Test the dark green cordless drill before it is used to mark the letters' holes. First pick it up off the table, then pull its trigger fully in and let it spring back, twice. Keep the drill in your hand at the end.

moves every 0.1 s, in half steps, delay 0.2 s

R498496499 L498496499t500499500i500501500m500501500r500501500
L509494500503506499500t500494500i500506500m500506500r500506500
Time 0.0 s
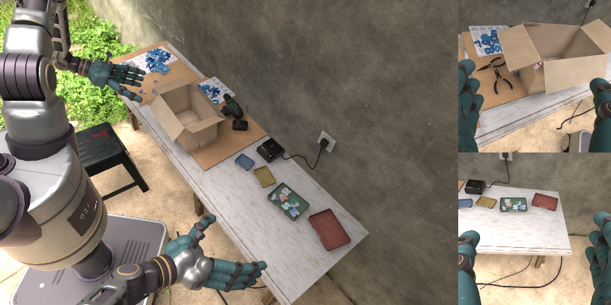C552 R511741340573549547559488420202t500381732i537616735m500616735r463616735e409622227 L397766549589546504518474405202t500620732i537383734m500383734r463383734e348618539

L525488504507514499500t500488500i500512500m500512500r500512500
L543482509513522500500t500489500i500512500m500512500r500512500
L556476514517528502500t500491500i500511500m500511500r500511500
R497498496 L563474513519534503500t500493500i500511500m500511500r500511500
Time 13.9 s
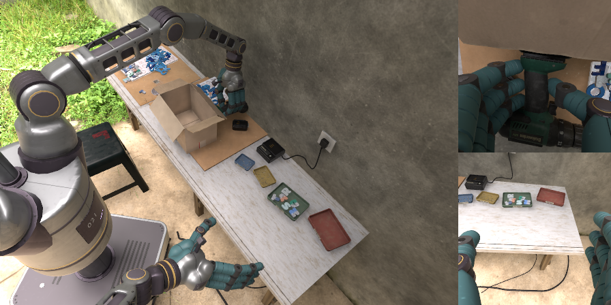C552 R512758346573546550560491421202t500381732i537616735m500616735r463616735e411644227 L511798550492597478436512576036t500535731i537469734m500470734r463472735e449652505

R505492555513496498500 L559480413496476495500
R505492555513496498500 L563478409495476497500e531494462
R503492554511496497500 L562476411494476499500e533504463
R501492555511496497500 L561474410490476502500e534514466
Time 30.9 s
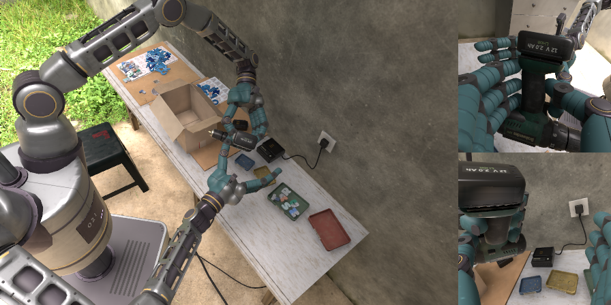C552 R534753436559497580578528444202t500381732i537616735m500616735r463616735e436724269 L525741449495543410405471491036t500529730i537465735m500465736r463465738e452628493

R501494494
R482490495
R464484499
R454478501
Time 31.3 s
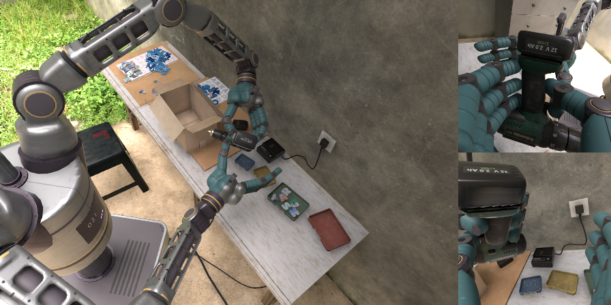C552 R533753436560497580578528443202t500382733i537616735m500616735r463616735e436724269 L524741449495543410405471492036t500529730i537465735m500465736r463466738e452628493

R453478496t500514504
R451478486t500507502
R445484471t500501500
R437486460t500487496
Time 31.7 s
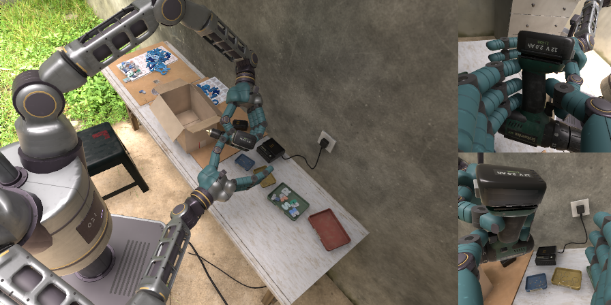C552 R523750436563497578575527440188t500400738i537616735m500616735r463616735e437718266 L523741450494543410405469491036t500531730i537466735m500466735r463467737e452627493

R433492451t500482494
R431490450t500484494
R438492459t500490496
R448490466
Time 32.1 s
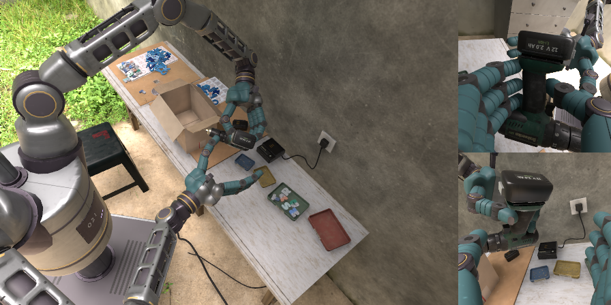C552 R511748428564498577574527439200t500388735i537616735m500616735r463616735e431717256 L523741450494544410406468491036t500531730i537466735m500467735r463468737e452627493

R465492477
R475494483
hold
hold
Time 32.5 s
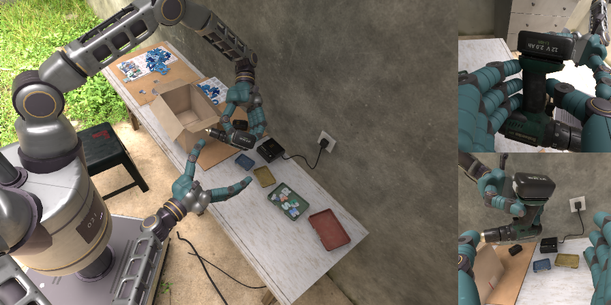C552 R503747422564498577575527439202t500381732i537616735m500616735r463616735e427716250 L523741450494544410406468491036t500531730i537466735m500467735r463468737e452627493

hold
R496496498
hold
Li500519494m500519494r500523491
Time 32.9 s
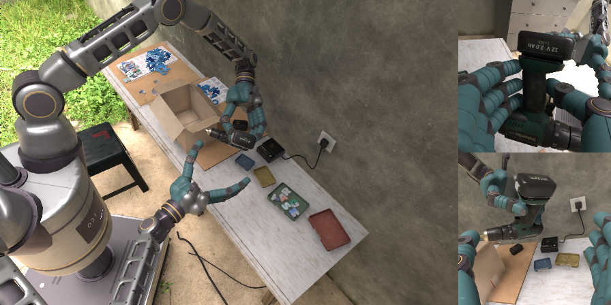C552 R502747421563497578575527440202t500381732i537616735m500616735r463616735e425716249 L523741450494544410406468491036t500531730i537466735m500467735r463468737e452627493

hold
hold
hold
hold
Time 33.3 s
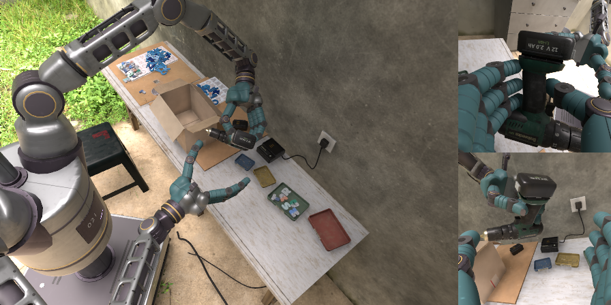C552 R502747421563497578575527440202t500381732i537616735m500616735r463616735e425717249 L523741450494544410406468491036t500531730i537466735m500467735r463468737e452627493

hold
hold
hold
hold
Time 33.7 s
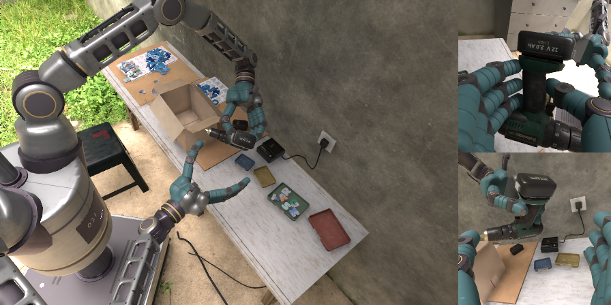C552 R502747421563497578575527440202t500381732i537616735m500616735r463616735e425717249 L523741450494544410406468491036t500531730i537466735m500467735r463468737e452627493

hold
hold
hold
hold
hold
hold
hold
hold
hold
hold
hold
hold
hold
hold
hold
hold
hold
hold
hold
hold
hold
hold
hold
hold
hold
hold
hold
hold
hold
hold
hold
Lt500471488r500522492
hold
hold
hold
hold
hold
hold
hold
hold
hold
hold
hold
hold
hold
hold
hold
hold
hold
hold
hold
hold
hold
hold
hold
hold
hold
hold
hold
hold
hold
hold
hold
hold
hold
hold
hold
hold
hold
hold
hold
hold
hold
hold
hold
hold
hold
hold
hold
hold
hold
Lt500471487r500521493
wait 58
done
